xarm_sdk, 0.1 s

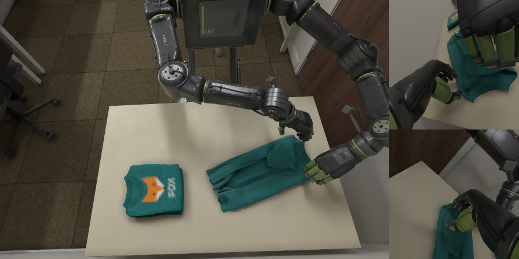R 464 220 78, 10 3 -100, -2 100 3, 40, tips 15 19 125, 21 74 125, 4 74 126, -13 75 122, -28 76 109. L 593 276 64, 4 -4 -100, -38 92 -5, 37, tips 15 -21 124, 21 -73 125, 4 -73 125, -13 -74 122, -28 -76 110. Base. Camera 781 -94 780, -44 -3 -90, 3 100 -4
right.set_servo_cartesian([463.6, 219.6, 77.8, 178.6, 5.5, -178.8])
right.set_gripper_position(354)
right.move_thumb(14.7, 19.2, 124.7)
right.move_index(21.0, 74.4, 125.5)
right.move_middle(3.8, 74.1, 125.6)
right.move_ring(-12.6, 74.9, 121.7)
right.move_little(-28.1, 76.4, 109.1)
left.set_servo_cartesian([592.8, 275.8, 64.4, -177.0, 1.5, -157.7])
left.set_gripper_position(327)
left.move_thumb(14.8, -21.1, 123.9)
left.move_index(21.0, -73.1, 125.0)
left.move_middle(4.1, -73.0, 125.2)
left.move_ring(-12.7, -73.6, 121.9)
left.move_little(-27.9, -75.7, 109.6)
base.move(0.0, 0.0, 0.0)

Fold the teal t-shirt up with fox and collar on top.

right.set_servo_cartesian([465.6, 236.6, 65.5, 179.1, 5.4, -177.7])
right.set_gripper_position(356)
right.move_thumb(14.8, 19.0, 124.7)
right.move_index(21.0, 74.5, 125.5)
right.move_middle(3.8, 73.5, 125.5)
right.move_ring(-12.6, 75.2, 121.6)
right.move_little(-28.0, 75.9, 109.1)
left.set_servo_cartesian([592.8, 277.7, 55.9, -176.5, 1.3, -159.7])
left.move_thumb(14.9, -20.8, 123.9)
left.move_middle(4.2, -73.1, 125.1)
left.move_ring(-12.6, -72.9, 121.8)
left.move_little(-27.9, -75.9, 109.6)
base.move(0.0, -0.3, 0.0)
